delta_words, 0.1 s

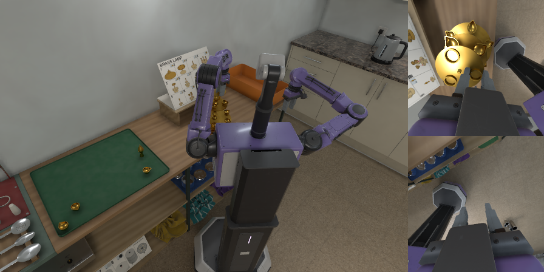R 527 804 1170, 0 100 -1, 88 0 48, 42. L 123 739 1211, 0 100 0, 49 1 -87, 29. Base. Camera 1832, 3 67 74, 100 -4 0

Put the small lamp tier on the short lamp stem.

R right 1 near 1 tipaway 0 L right 1 down 1 near 1 close 29 B500500500
